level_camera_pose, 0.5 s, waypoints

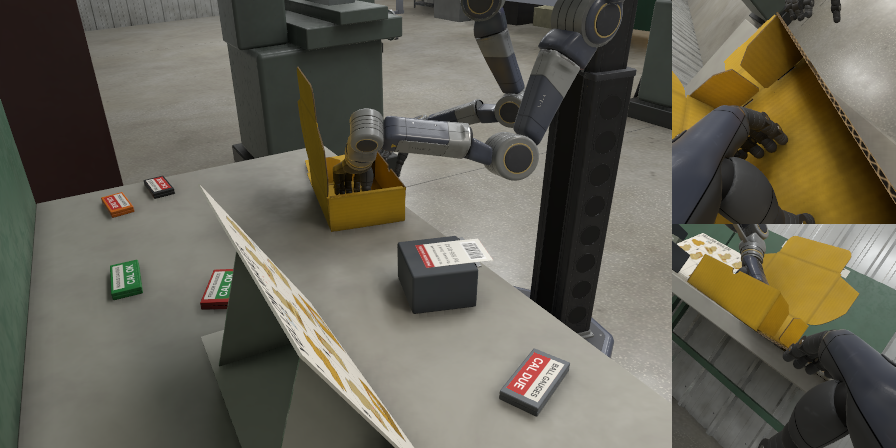R 108 616 1497, -41 66 -63, -40 -75 -53, 94, tips 15 -8 124, 21 101 125, 4 102 125, -13 102 122, -28 101 104. L 20 563 1191, -2 100 1, 25 1 -97, 74, tips 15 -2 124, 21 -90 125, 4 -90 125, -13 -91 121, -27 -92 108. Base. Camera 1380, -3 46 89, 100 6 0
R527654624459566437460425447094t500500500i500500500m500500500r500500500l500500500 L505641548498600501525501403074t500500500i500500500m500500500r500500500l500500500 B500500500

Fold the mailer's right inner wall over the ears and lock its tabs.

R516664623457562434466421448094l500501500 L506645548499600502525502403071t499498500i500501500m500500501
